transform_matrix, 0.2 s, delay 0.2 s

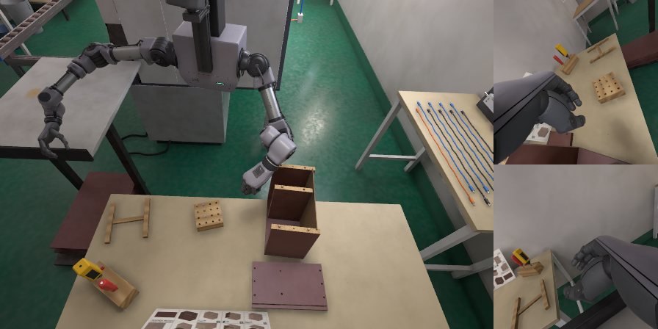R 501 -577 986, 41 77 -50, 88 -47 0, 42, tips 15 18 125, 23 76 126, 5 76 125, -13 76 122, -34 76 109. L 526 298 1020, 7 0 -100, -62 79 -4, 18, tips 15 -30 124, 22 -64 126, 5 -63 126, -11 -40 66, -27 -38 59. Base. Camera 1047 360 1855, -60 -10 -79, -20 98 3
right matrix: 0.231 0.883 0.409 0.501 0.440 -0.470 0.765 -0.577 0.868 0.003 -0.497 0.986; gripper: 0.042; thumb: 0.015 0.018 0.125; index: 0.023 0.076 0.126; middle: 0.005 0.076 0.125; ring: -0.013 0.076 0.122; little: -0.034 0.076 0.109
left matrix: -0.785 -0.616 0.066 0.526 -0.617 0.787 0.001 0.298 -0.052 -0.040 -0.998 1.020; gripper: 0.018; thumb: 0.015 -0.030 0.124; index: 0.022 -0.064 0.126; middle: 0.005 -0.063 0.126; ring: -0.011 -0.040 0.066; little: -0.027 -0.038 0.059
base: 0.000 0.000 0.000

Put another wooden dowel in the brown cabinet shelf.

right thumb: 0.015 0.018 0.124; middle: 0.005 0.075 0.125; ring: -0.014 0.076 0.122; little: -0.035 0.076 0.109
left matrix: -0.894 -0.446 0.046 0.537 -0.444 0.895 0.048 0.237 -0.063 0.022 -0.998 0.950; thumb: 0.015 -0.031 0.125; middle: 0.005 -0.063 0.125; ring: -0.012 -0.041 0.065
